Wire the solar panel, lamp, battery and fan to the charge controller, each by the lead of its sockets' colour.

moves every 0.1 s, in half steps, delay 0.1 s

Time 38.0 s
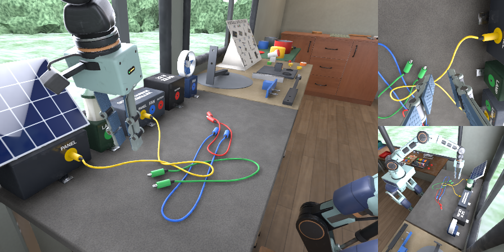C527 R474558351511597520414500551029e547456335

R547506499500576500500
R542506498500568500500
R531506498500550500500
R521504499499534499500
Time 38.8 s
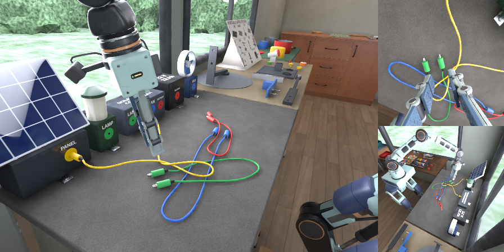C527 R484560351521597510454501589029e548454335

R501500501503466500500
R503500500500446500500
R501500504500434500500
R500500503500426500500
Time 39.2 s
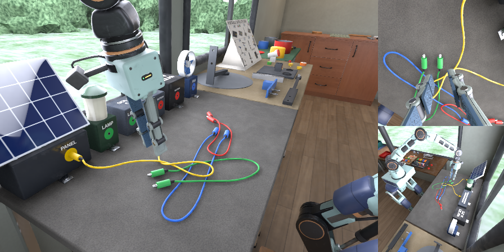C527 R485560352515597518425500567029e551450333

R501500501500424500500
R503498503500424500500
R503498503500424500500
R501500501499422499500
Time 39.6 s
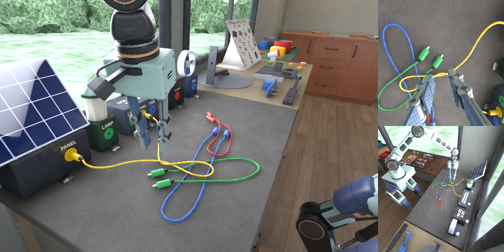C527 R485560352503597523401499515029e556443334

R501500501500424497500
R503500503501426499500
R503500503500424500500
R501500501500424500500
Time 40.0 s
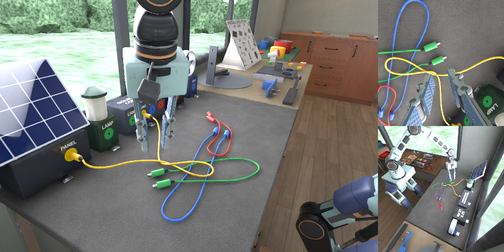C527 R486560353490597522409500458029e560436339

R501500501500424500500
R503500500499424499500
R504500501499424499500
R503500503499424499500
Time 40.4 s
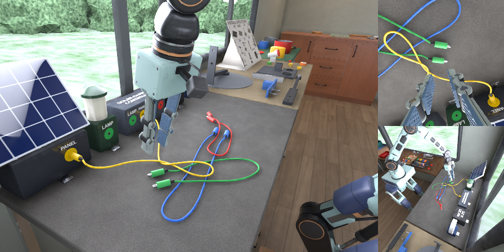C527 R486560353479597513446500416029e563431349

R504500501500424500500
R504500501500424500500
R503500500499424499500
R501500501499426499500e505510591
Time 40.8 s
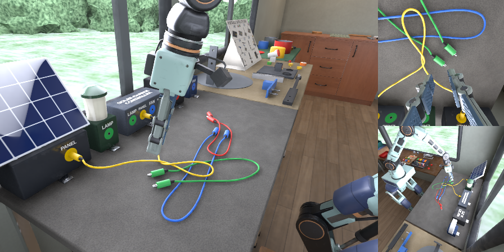C527 R487560353476597500500500400029e565430364

R503500503497430500500
R501500501499446501500
R501500501500460500500
R501500499500478500500
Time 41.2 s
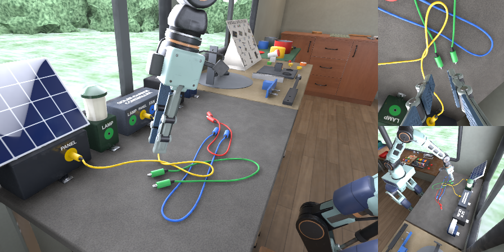C527 R487560354478597490541500409029e565433378

hold
hold
hold
R501518501500500500493
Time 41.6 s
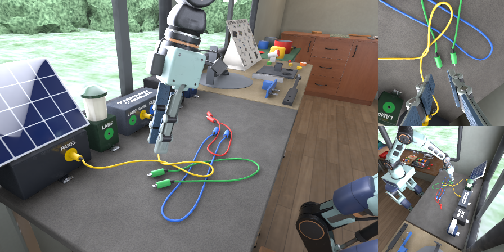C527 R488560354478597489544500410029e565433379

R501536501501500499500
R503548500
R501550501500502500500
R503546500
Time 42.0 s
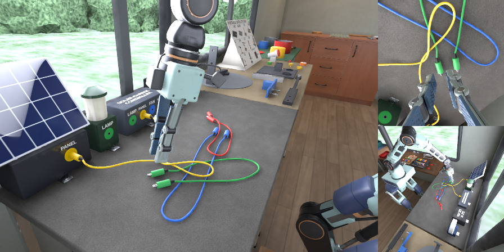C527 R488569354479597489543500410022e561438379

R501538501
R500532500
R500528500
R500516500
